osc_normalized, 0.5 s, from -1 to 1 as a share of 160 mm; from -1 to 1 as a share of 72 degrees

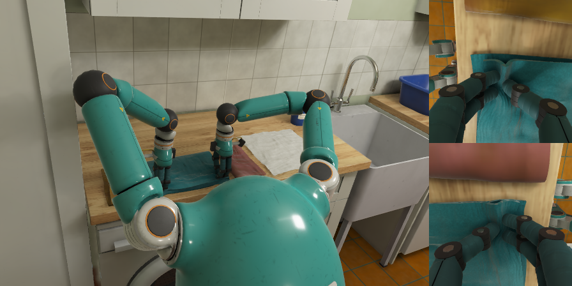R 425 -136 25, 1 0 -100, -100 1 -1, 3, tips 0 -10 147, 12 10 148, -12 9 147. L 430 89 24, -2 8 -100, 100 -4 -2, 3, tips 0 11 147, 12 -8 148, -12 -10 148. Camera -459 416 738, 75 -44 -49, -45 -89 10

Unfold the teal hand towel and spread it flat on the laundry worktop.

[0.003, 0.004, 0.045, 0.000, 0.000, 0.000, 1.00, 0.000, 0.025, -0.020, 0.000, -0.017, -0.013, 0.000, -0.028, -0.014, 0.004, -0.001, 0.049, 0.000, 0.000, 0.000, 1.00, 0.000, -0.085, -0.031, 0.000, 0.032, -0.027, 0.000, 0.060, -0.020]
